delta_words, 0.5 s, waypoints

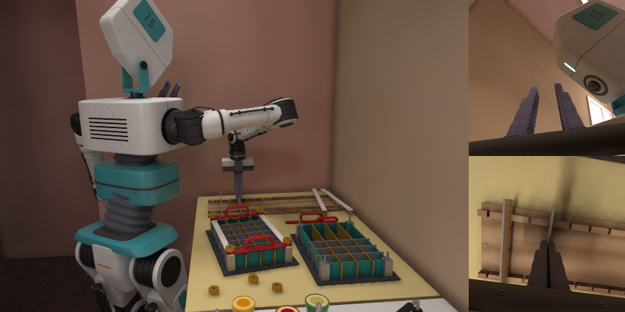R 5 482 1422, 0 100 0, 100 0 6, 1. L -230 17 1352, 50 -74 -44, -76 -14 -63, 30. Base. Camera 1347, -1 21 98, 100 3 0

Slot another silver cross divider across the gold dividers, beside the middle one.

R right 6 up 55 near 8 cw 3 close 1 B500500500
